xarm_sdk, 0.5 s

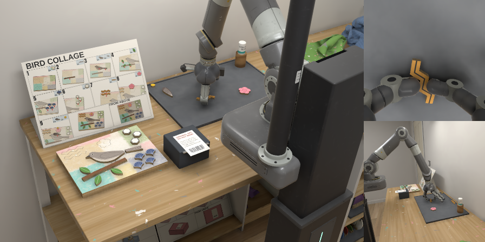R 554 -110 13, 7 -7 -100, 71 -70 10, 8, tips 0 -18 158, 30 122 159, 0 13 160, -30 124 157. Base. Camera -720 960 1136, 64 -48 -60, -58 -81 3
arm.set_servo_cartesian([553.8, -109.9, 13.3, 174.4, -0.1, 45.4])
arm.set_gripper_position(43)
arm.move_thumb(0.0, -18.0, 157.9)
arm.move_index(30.3, 122.4, 159.1)
arm.move_middle(0.0, 13.0, 159.8)
arm.move_ring(-30.3, 124.4, 156.9)
base.move(0.0, 0.0, 0.0)

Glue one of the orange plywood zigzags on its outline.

arm.set_servo_cartesian([554.0, -110.1, 14.4, 174.4, -0.1, 45.4])
arm.set_gripper_position(0)
arm.move_thumb(0.0, -15.0, 156.5)
arm.move_index(30.3, 115.3, 165.2)
arm.move_middle(0.0, 8.6, 157.4)
arm.move_ring(-30.3, 116.0, 163.7)
base.move(0.2, 0.0, 0.0)
